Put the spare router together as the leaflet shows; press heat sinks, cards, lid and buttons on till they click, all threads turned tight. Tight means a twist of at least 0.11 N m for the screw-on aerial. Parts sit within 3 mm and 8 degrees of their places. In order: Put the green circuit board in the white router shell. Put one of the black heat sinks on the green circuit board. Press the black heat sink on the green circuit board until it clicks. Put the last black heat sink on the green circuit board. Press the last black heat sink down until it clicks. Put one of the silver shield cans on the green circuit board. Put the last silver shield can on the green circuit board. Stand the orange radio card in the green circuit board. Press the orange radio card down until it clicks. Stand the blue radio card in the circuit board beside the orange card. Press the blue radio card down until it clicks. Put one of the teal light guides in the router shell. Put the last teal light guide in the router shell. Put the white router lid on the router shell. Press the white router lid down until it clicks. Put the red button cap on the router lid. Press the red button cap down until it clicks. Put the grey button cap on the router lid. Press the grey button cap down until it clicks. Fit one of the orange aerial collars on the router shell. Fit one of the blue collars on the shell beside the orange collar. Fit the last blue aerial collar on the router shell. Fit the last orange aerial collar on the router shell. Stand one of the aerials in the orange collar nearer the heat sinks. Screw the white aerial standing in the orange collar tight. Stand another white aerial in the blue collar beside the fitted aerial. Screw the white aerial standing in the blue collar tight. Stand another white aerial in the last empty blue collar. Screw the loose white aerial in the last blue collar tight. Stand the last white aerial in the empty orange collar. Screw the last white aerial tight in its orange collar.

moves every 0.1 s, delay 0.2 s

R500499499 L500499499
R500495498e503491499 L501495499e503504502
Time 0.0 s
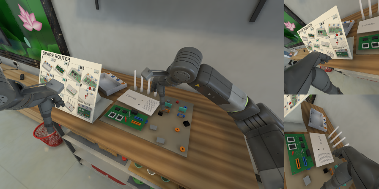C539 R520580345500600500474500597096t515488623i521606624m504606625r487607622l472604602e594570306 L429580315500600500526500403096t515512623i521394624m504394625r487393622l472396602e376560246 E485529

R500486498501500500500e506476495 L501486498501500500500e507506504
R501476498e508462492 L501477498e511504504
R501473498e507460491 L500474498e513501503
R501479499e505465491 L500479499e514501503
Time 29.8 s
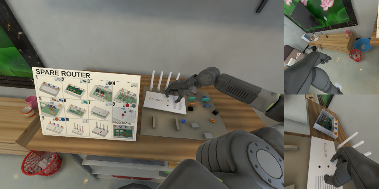C546 R559615358498600498426500567027t515518625i515576625m506543574r490540566l479539560e623562283 L380552209500600500576500435096t515512623i521394624m504394625r487393622l472396602e406546128 E461540

R569502490501508499500e504508456
R569501490500508498500e502506461
R569502490500508498500e500506466
R568502491500508499500e499505472
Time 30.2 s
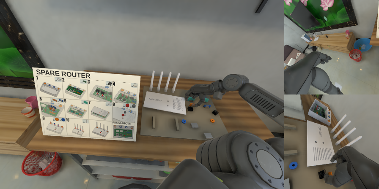C545 R583616355499600499432500574027t515518625i515576625m506543574r490540566l479539560e625566266 L380552209500600500576500435096t515512623i521394624m504394625r487393622l472396602e406546128 E461540

R567502491501507499500e498507478
R555501492501506499500
R542501494500505499500
R523500497
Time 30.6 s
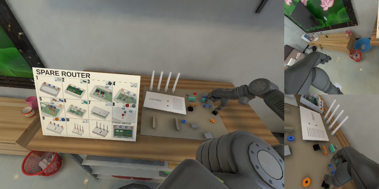C545 R611617351499600500441499580027t515518625i515576625m506543574r490540566l479539560e624568257 L380552209500600500576500435096t515512623i521394624m504394625r487393622l472396602e406546128 E461540

R509499499
hold
hold
hold
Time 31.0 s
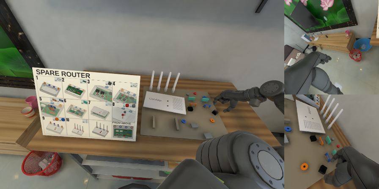C545 R615617350500600500442500581027t515518625i515576625m506543574r490540566l479539560e624568256 L380552209500600500576500435096t515512623i521394624m504394625r487393622l472396602e406546128 E461540

hold
hold
R498500502
R497500502
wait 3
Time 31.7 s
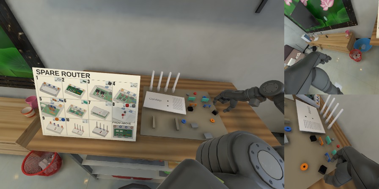C546 R615617350500600500442500581027t515518625i515576625m506543574r490540566l479539560e624568256 L380552209500600500576500435096t515512623i521394624m504394625r487393622l472396602e406546128 E461540

R499508500500501500500t499504500i500496500
R498517500500502500500t500509499i501491499l500500499
R498522500500502500500t499502500i500498500l500499500
R498519500t501506499i501494499
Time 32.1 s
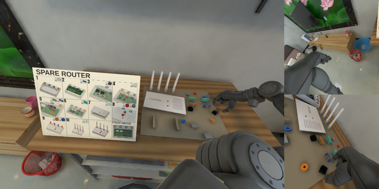C545 R615621350500600500443500582018t515523624i515570625m506543574r490540566l479539559e624569256 L380552209500600500576500435096t515512623i521394624m504394625r487393622l472396602e406546128 E461540

R499514501t500499500i500501500l500500501
R499509500500501499500
hold
hold
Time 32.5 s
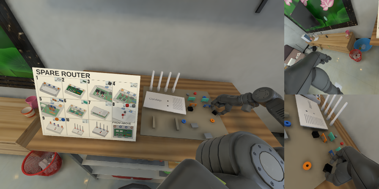C546 R614627350500600500444500583018t515524624i516570625m506543574r490540566l479539560e624571256 L380552209500600500576500435096t515512623i521394624m504394625r487393622l472396602e406546128 E461540

hold
Rt500505500i500497500
hold
hold
Rt500504500i500497500
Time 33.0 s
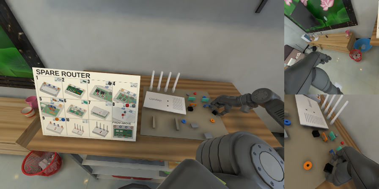C546 R614627350500600500444500583014t515527624i516568625m506543574r490540566l479539560e624571256 L380552209500600500576500435096t515512623i521394624m504394625r487393622l472396602e406546128 E461540

hold
Rt500504500i500497500
Rt500499500i500499500
R500500501t500505499i500495499l500500499
Rt501511497i501489497m500500497r500500497l500500497
Rt501517495i502485495l501500497
Rm500500497r500500497
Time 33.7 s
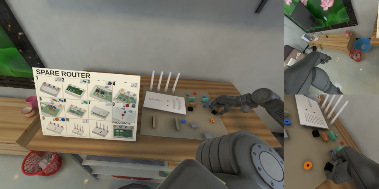C545 R615627350500600500444500583009t515530624i515565625m506543573r490540565l479539559e624571256 L380552209500600500576500435096t515512623i521394624m504394625r487393622l472396602e406546128 E461540

Rt501516495i502485496m500500497r500500497l501501497
Rm500500497
Rm500500497r500500497l500500498
Ri502485495m500500497r500500497l500500498
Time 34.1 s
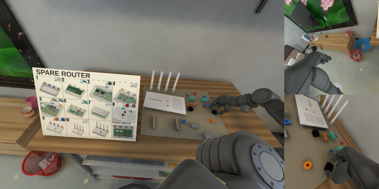C545 R615627350500600500444500583008t515531624i516565625m506543569r490540561l479540555e624571256 L380552209500600500576500435096t515512623i521394624m504394625r487393622l472396602e406546128 E461540

R499499501
R499495500m500500497r500501498l500501498
R498487500
R494473501500499500500
